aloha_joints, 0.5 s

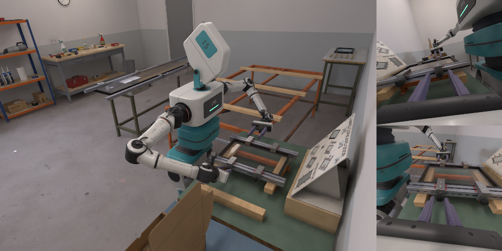R joints 75 85 -97 114 -35 58 -89, 334 -203 105, -5 86 -51, 100 1 -9, 31. L joints 55 79 -96 101 0 66 -136, 328 191 104, 1 -100 -3, -100 -1 -8, 57. Torso joints 377. Base. Camera 772 -1075 880, -53 71 -47, 81 58 -5
[0.955, 1.384, -1.683, 1.768, 0.005, 1.154, -2.382, 0.44, 1.315, 1.492, -1.688, 1.982, -0.602, 1.017, -1.551, 0.25, 0.377, 0.000, 0.000, 0.000]

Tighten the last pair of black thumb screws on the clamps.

[1.150, 1.684, -1.496, 2.084, -0.368, 1.043, -1.811, 0.62, 1.523, 1.570, -1.474, 2.155, -0.875, 1.263, -1.067, 0.63, 0.377, 0.000, 0.000, 0.000]
